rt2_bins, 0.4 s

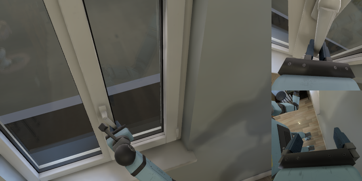R 410 -72 1503, 15 75 -64, 99 -15 6, 94. L 578 774 1233, 96 2 -27, 11 -95 30, 18. Camera -3 786 1992, 70 -14 -70, -28 -95 -9

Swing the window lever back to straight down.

0 128 128 128 128 128 128 0 128 146 126 180 128 129 255
